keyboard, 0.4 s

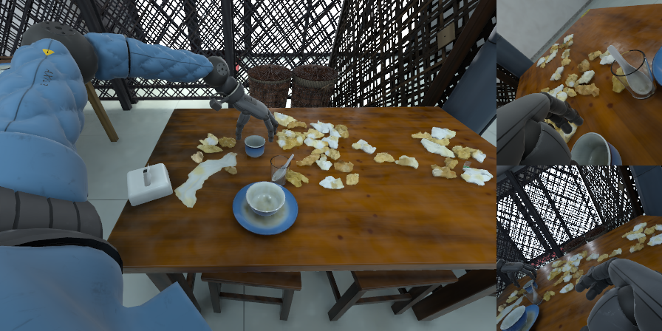R 349 290 83, -82 43 38, 41 0 91, 80, tips 16 -2 124, 28 94 125, 6 95 125, -17 95 121. L 20 385 561, 0 100 7, -100 0 -1, 84, tips 17 4 123, 28 -96 125, 6 -97 124, -17 -97 121. Camera 458, 0 67 74, 100 0 0

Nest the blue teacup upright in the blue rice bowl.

R> x1 L> f18 w1 x25 thumb 0 -14 0 index -1 11 0 middle 0 14 0 ring 1 14 0
